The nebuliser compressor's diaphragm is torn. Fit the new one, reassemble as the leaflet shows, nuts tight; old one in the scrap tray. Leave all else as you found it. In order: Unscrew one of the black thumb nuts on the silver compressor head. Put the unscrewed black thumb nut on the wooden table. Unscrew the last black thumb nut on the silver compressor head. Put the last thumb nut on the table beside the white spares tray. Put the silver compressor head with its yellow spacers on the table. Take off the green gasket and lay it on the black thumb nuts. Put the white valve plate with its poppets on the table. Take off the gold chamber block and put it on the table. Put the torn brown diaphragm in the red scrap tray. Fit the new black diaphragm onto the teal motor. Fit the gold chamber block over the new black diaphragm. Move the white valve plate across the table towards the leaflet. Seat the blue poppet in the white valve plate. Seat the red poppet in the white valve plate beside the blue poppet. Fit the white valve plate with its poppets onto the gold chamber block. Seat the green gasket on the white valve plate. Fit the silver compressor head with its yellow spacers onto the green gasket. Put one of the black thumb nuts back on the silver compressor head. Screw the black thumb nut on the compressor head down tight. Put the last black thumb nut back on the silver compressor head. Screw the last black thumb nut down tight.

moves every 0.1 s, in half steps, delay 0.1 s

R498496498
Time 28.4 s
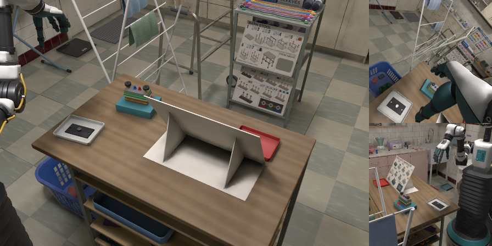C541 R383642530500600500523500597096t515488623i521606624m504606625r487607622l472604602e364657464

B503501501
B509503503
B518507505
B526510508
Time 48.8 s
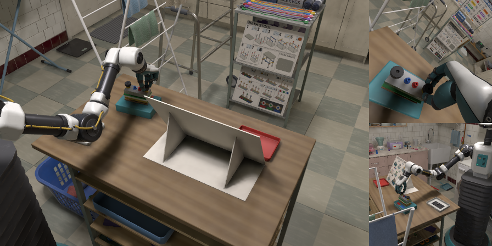C541 R457715560501600499532501595020t516529624i523564625m506564624r490540559l479539553e414695473

R498494498502410502500r500501499l500501499
R500494498500418502500t499510497i500496499m500497499
R498494500500442502500t500505499i500498500m500499500
Rt500499500i499500500m500501500r500499500l500499501
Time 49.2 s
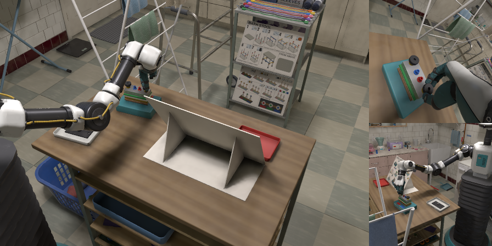C541 R457715560501600499468501595020t516529624i524564625m506564624r490541557l478541552e420683477

R496494498t500498500i499503500m500503500
R498494496500504500500t499496500i500505500m500505500
R498492498500530500500m500503500
R498492498500562500500i500503500r500500501
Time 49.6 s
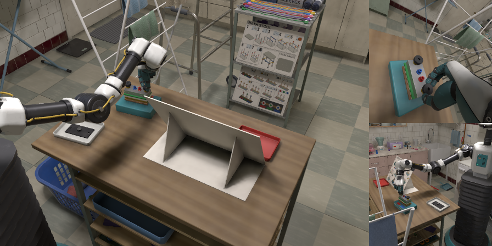C541 R457715561501600499459501591026t516526624i523567625m506567625r491540557l478540553e420680480

R496494496500584500500m500501500r500500502l500500503
R496494496500596500500i500501500r500501505
R496496498502602500500m500501501r500500504
R496496500500610498500m500501501l501500502
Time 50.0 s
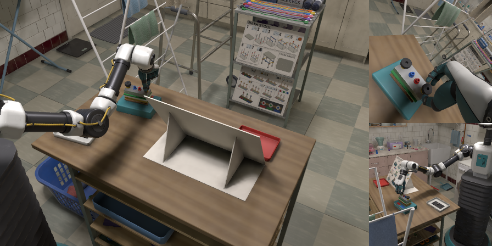C541 R457714560500600499510501599030t516524624i523570625m506569625r491540560l478540555e417692473

R496498500500620498500t499499500r499500502
R496498500500626498500l500500502
R496500498498626498500r500500502l500500502
R496498498498616498500r500500502
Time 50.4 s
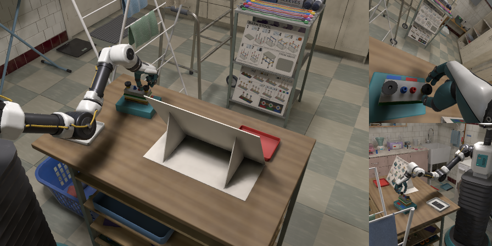C541 R457714561499600500580500560032t515524624i523570625m506570626r490541563l479540557e404697480

R496498498498602498500r500500502l500500502
R498500498498590498500t500504500i500496500m500496500r500500502l501500501
R498498498498558498500t500505500i500495500m500494500
Rt500505500i500495500
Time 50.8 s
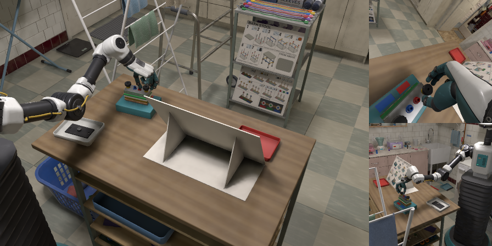C541 R457715561500600500600500490030t515524624i523569626m506569626r490540566l478539559e395686493

R496496496498502500500i500498499m500498499
R498496496500492500500t501506498i500498499m500498498r500500498l500500499
R498496498500468500500t501511497i500496499m500496498r500500497l500500497
R498496498500438500500t501511497i499495499m500495498
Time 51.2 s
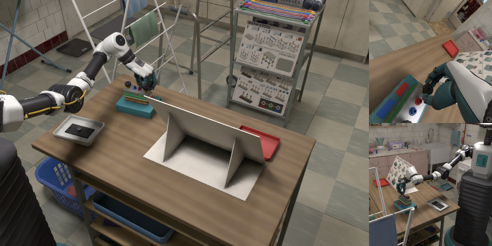C541 R457715561500600499598500482022t515528624i523565625m506565625r490540566l479540559e395683495

R498496496500416500500t500511497i499495499m500495499r500500497l501500497
R500496496500396502500r500500497
R500496498500382502500l500501498
R500496498500374500500m500495498r500500497l500500498
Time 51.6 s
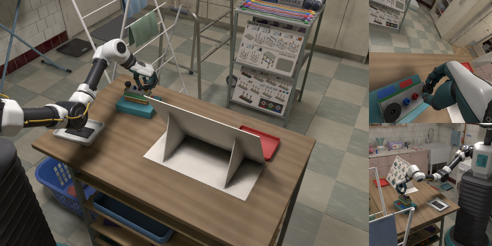C541 R457715561500600499594500535020t516529624i523564625m506564625r490540562l479540555e399695485

R498496498502372500500t499511497l500500498
R498496498502380502500
R498494498500390502500i500495499r500501498l500501498
R498494498500400502500
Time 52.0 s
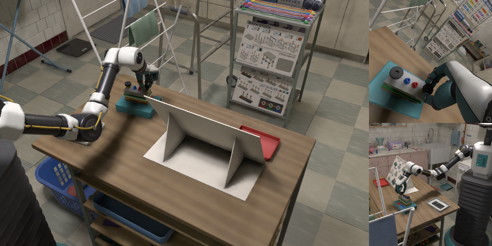C541 R457715561501600499534501594020t516529624i523564625m506563625r490540559l479540553e413695473

R498494498502410504500
R498494498502416504500m500496499r500501499
R498494498502438502500t499505499i499498500m500498500
Rt500499500i500501500m500501500r500500501
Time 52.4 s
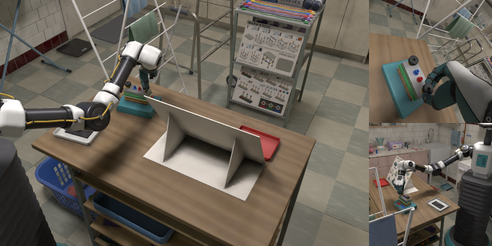C541 R457715561500600499469501595020t516529624i524563625m506563625r490541557l479541552e420684477

R498494498500496500500t500498500i500502500m500502500r500499501
R498494498500504500500t500496500i500504500m500505500
R498494498500526500500i500504500
R496492496498558500500
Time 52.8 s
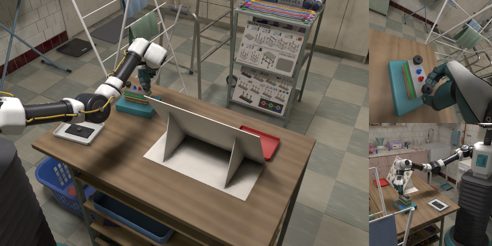C541 R457715561501600500458500591025t516526624i524566625m506566625r491541558l479541552e420680480

R496492496500584500500t499499500i500502500m500502500r500500502l500498502
R496494496500596500500i500502500r500498503l500499505
R496496498500602500500r500500506l500499505
R496496500500610498500
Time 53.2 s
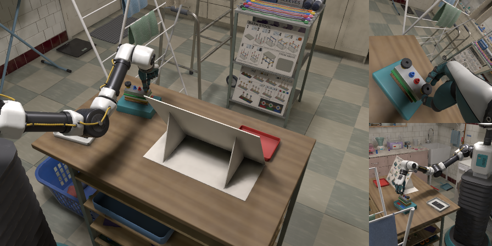C541 R457714560500600499509501600031t516524624i524569625m506570625r491540560l478539554e418692473

R496498500500620498500l500500502
R496500500500626498500r499500502l500500502
R498498500500626498500
R496498498498616498500
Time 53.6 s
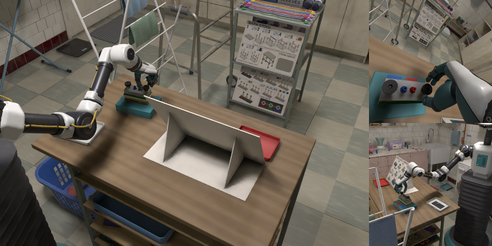C541 R457714561499600500579501561031t515524624i524570625m506570625r490540565l478539558e404697479

R496498498498602498500r500500501l501500501
R496500498498590498500t500502500i500498500m500498500
R498498496498560498500t500504500i500495500m500495500
Ri500495500
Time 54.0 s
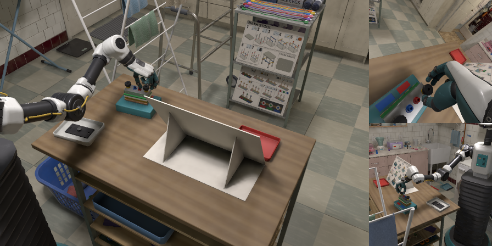C541 R457715561500600500600500492031t515524624i524570625m506569625r490540566l479539559e395686493

R498496496498502500500t500504500i500496500m500496500
Ri499499500m500500499
R498496498500498500500t500507498i499498499m500498499r500500498l500500498
Rt500511497i499496498m500496498r500500497
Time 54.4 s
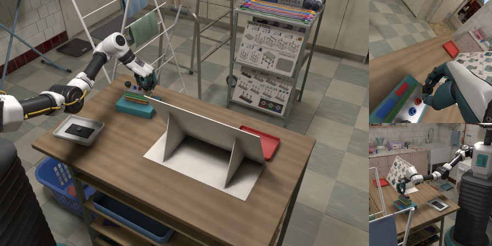C541 R457715561500600499598500482023t516527624i524565625m506565625r490540566l479539559e395683495

Rr500500497l501500497
R498496496500490500500t501511497i500495499m500495499r500500497
R498496496500460500500r500500497l501501498
R498496498500430500500r500500497l500500498
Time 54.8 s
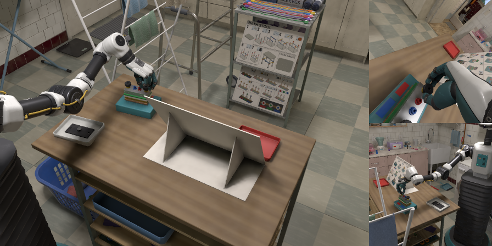C541 R457715561500600499599500484020t516529624i523564625m506564624r490540563l479539556e395684495

R500496498500406500500t500511497r500500497l500500498
R500496498500388502500l500500498
R500496498500378502500r500501497l500501498
R498496498502372502500
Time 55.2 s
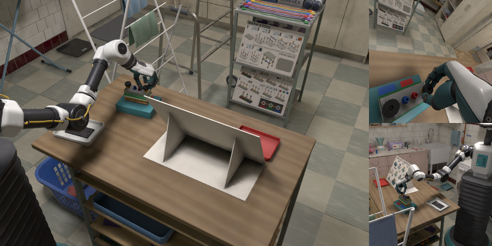C541 R457715561500600499590501543020t517529624i524564625m506563625r490540559l479540554e401695483

R498496498502378502500
R498496498502384502500t499511497r500501499l500501498
R498496498500392502500
R498494498502402502500
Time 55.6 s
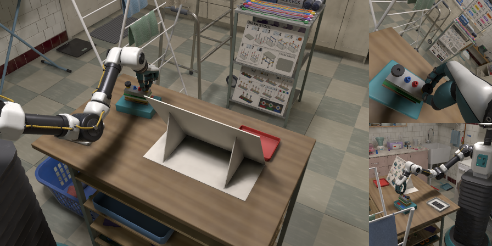C541 R457715561501600499527501596020t517529624i524564625m506563625r490541557l478541552e415694473

R498494498502414502500r499501499
R498494498500422502500t499508498i499497499m500497499r500501499
R496494498500452502500t500503500i500499500m500499500
R496494498t500499500i500501500m500501500r500499501
